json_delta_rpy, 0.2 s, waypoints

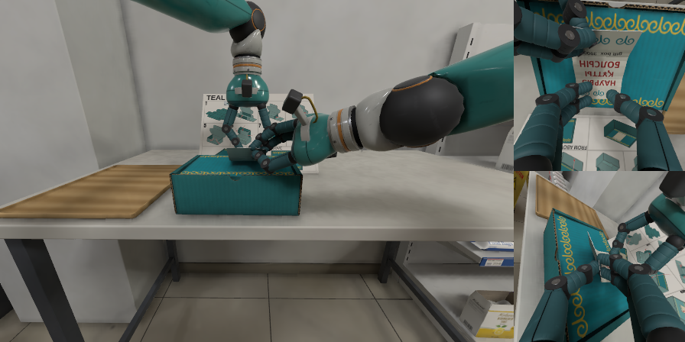R 556 37 117, 54 78 -31, 72 -23 66, 0, tips 0 -6 144, 12 4 146, -12 5 146. L 626 68 114, 0 1 -100, -7 100 1, 19, tips 0 19 146, 12 -18 147, -12 -18 146. Base. Head 5 18. Camera 196 8 192, 95 9 -30, 9 -100 0

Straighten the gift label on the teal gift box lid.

{"right": {"position": {"x": -0.1, "y": -0.2, "z": -0.3}, "rotation": {"roll": -0.1, "pitch": -0.1, "yaw": 0.0}, "thumb": {"thumb_x": 0.0, "thumb_y": 27.1, "thumb_z": -17.1}, "index": {"index_x": 0.0, "index_y": -27.0, "index_z": -17.0}, "middle": {"middle_x": 0.0, "middle_y": -23.2, "middle_z": -14.2}}, "left": {"position": {"x": -0.4, "y": -0.5, "z": -0.2}, "rotation": {"roll": -0.1, "pitch": 0.0, "yaw": 0.0}, "grip": 0.16, "thumb": {"thumb_x": 0.0, "thumb_y": 0.2, "thumb_z": 0.1}, "index": {"index_x": 0.0, "index_y": -0.1, "index_z": -0.3}, "middle": {"middle_x": 0.0, "middle_y": 0.3, "middle_z": 0.7}}}
